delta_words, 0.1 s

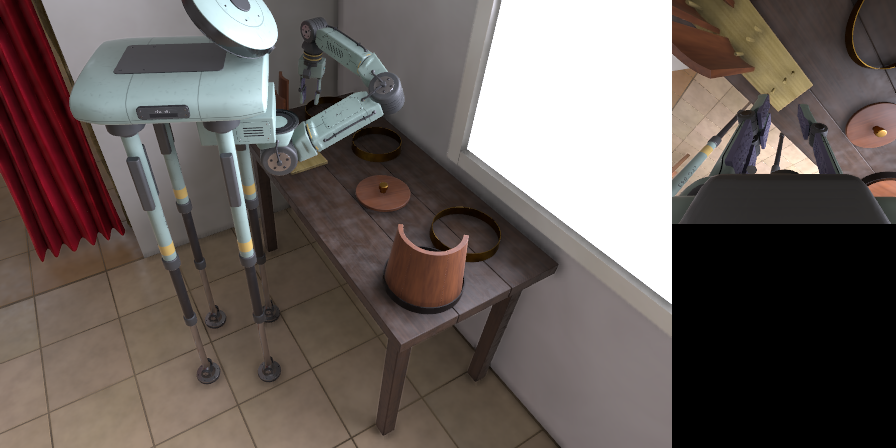R -89 842 1549, -9 100 2, 97 9 -21, 36. Base. Camera 1103, 0 69 73, 100 -1 0

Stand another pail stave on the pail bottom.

R left 45 down 1 away 35 ccw 14
